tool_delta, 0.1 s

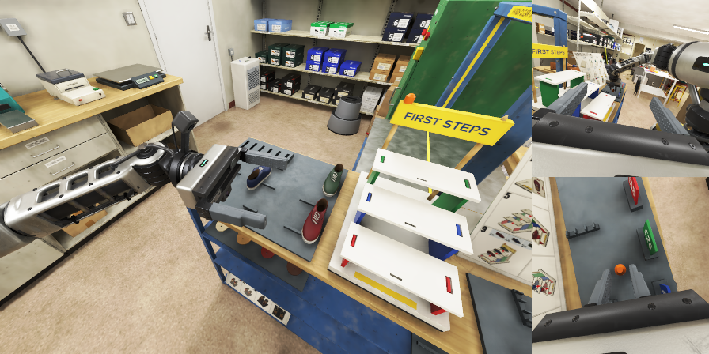R 541 442 27, 43 87 -26, -51 -1 -86, 32. L 6 209 195, 95 -3 -30, -30 0 -95, 110. Base. Camera 1337, 0 69 72, 100 0 0

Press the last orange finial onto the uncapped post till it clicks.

R500500512501499500468 L500500500 B500500500
